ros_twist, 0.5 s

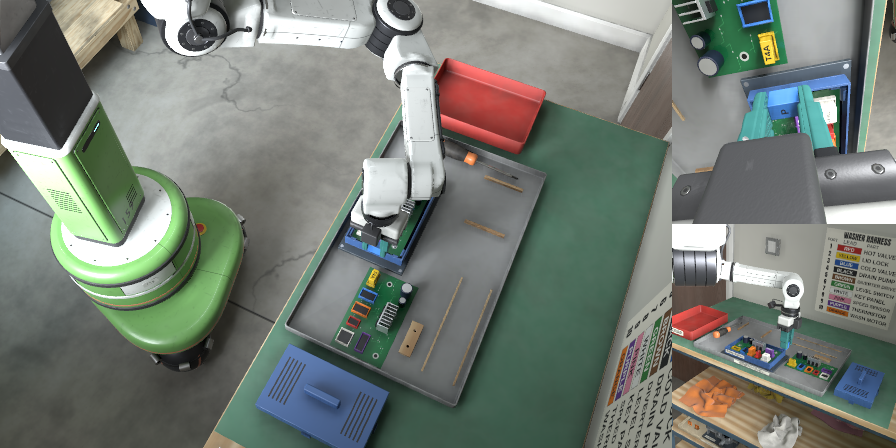R 699 -159 100, -1 0 -100, -98 22 1, 27. Base. Camera 770 -751 1187, -13 49 -86, 97 24 -1

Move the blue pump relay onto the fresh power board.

twist: {linear: {x: 0.007, y: -0.122, z: -0.058}, angular: {x: -0.01, y: 0.00, z: -0.02}}
gripper: {position: 0.000}
cmd_vel: {linear: {x: 0.000, y: 0.000}, angular: {z: 0.000}}
